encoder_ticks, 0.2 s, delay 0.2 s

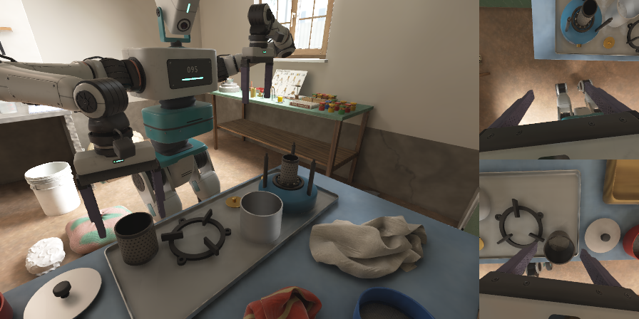R joints 113 76 -117 104 -86 84 -133, 415 -421 98, 0 0 -100, -34 -94 0, 108. L joints 112 37 -80 114 116 -103 82, 350 127 278, 0 0 -100, 0 -100 0, 128. Torso joints 334. Camera 834 -571 422, -57 70 -43, 78 63 0
3333,2910,716,3235,1068,3004,532,108,3324,2466,1138,3340,3370,872,2975,128,334

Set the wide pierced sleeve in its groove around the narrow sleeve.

3298,2906,705,3231,1052,2963,534,68,3323,2466,1138,3340,3370,872,2975,128,334
